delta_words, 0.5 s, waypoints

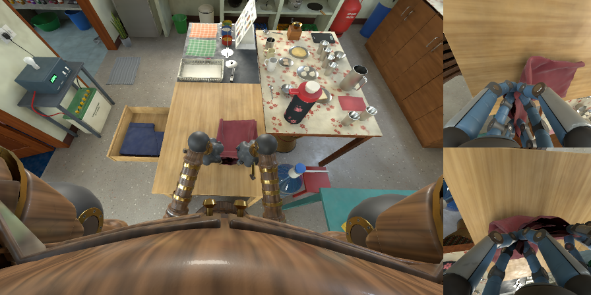R 116 801 329, -16 96 21, -66 -27 70, 3, tips 0 -6 178, 12 1 179, 0 17 179, -11 0 179. L -34 801 337, 17 96 20, -68 -3 73, 4, tips 0 10 180, 11 1 179, 0 -14 180, -18 0 179. Base. Camera 1077, 0 90 44, 100 0 0

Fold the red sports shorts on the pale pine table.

R right 4 up 37 away 88 tipaway 4 close 3t500518488i469499479m500470480r532500478 L right 1 up 37 away 86 tipaway 4 close 4t500482489i477499484m500527482r523500486 B500500500
